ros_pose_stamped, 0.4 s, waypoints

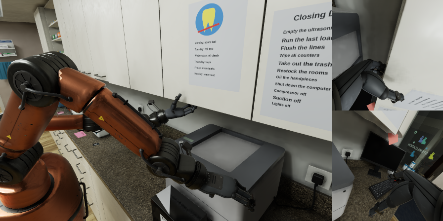R 443 -625 342, 45 -6 -89, 37 -90 24, 81, tips 13 -10 103, 18 89 104, 3 90 105, -11 90 102. L 625 -302 513, 27 -55 79, -87 22 45, 70, tips 13 2 104, 17 -81 105, 3 -81 105, -10 -81 102. Camera 92 -804 717, 60 73 -33, 76 -65 -4
right_pose: {position: {x: 0.4433, y: -0.6252, z: 0.3423}, orientation: {x: 0.949, y: 0.211, z: 0.221, w: 0.079}}
right_gripper: {position: 0.0806}
right_thumb: {thumb_x: 0.0125, thumb_y: -0.0104, thumb_z: 0.1033}
right_index: {index_x: 0.0178, index_y: 0.0890, index_z: 0.1043}
right_middle: {middle_x: 0.0033, middle_y: 0.0896, middle_z: 0.1053}
right_ring: {ring_x: -0.0105, ring_y: 0.0899, ring_z: 0.1022}
left_pose: {position: {x: 0.6250, y: -0.3020, z: 0.5126}, orientation: {x: 0.319, y: -0.048, z: 0.539, w: 0.778}}
left_gripper: {position: 0.0702}
left_thumb: {thumb_x: 0.0127, thumb_y: 0.0019, thumb_z: 0.1044}
left_index: {index_x: 0.0174, index_y: -0.0815, index_z: 0.1053}
left_middle: {middle_x: 0.0034, middle_y: -0.0805, middle_z: 0.1052}
left_ring: {ring_x: -0.0105, ring_y: -0.0814, ring_z: 0.1021}

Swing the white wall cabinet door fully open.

right_pose: {position: {x: 0.4358, y: -0.6511, z: 0.3471}, orientation: {x: 0.958, y: 0.162, z: 0.227, w: 0.061}}
left_pose: {position: {x: 0.6064, y: -0.3006, z: 0.5138}, orientation: {x: 0.301, y: -0.022, z: 0.516, w: 0.802}}
left_gripper: {position: 0.0699}
left_thumb: {thumb_x: 0.0128, thumb_y: 0.0022, thumb_z: 0.1044}
left_index: {index_x: 0.0184, index_y: -0.0793, index_z: 0.1063}
left_middle: {middle_x: 0.0034, middle_y: -0.0807, middle_z: 0.1052}
left_ring: {ring_x: -0.0105, ring_y: -0.0812, ring_z: 0.1022}
